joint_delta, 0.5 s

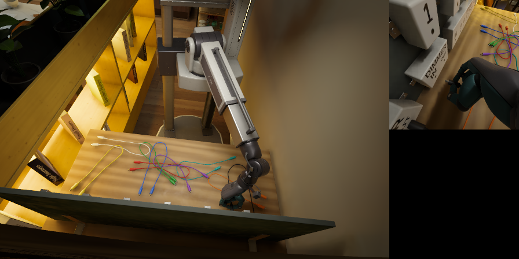R joints -12 77 139 -31 -68 136, 734 51 53, 50 17 -85, -19 -94 -30, 0, tips 17 36 105, 20 57 103, 7 32 70, -8 28 65, -17 31 57. Torso joints 705. Base. Camera 907 -211 899, -57 15 -81, 12 99 9

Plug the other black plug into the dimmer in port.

R504500506504502497501t503507495i501494496m500500500r500500498l501500500
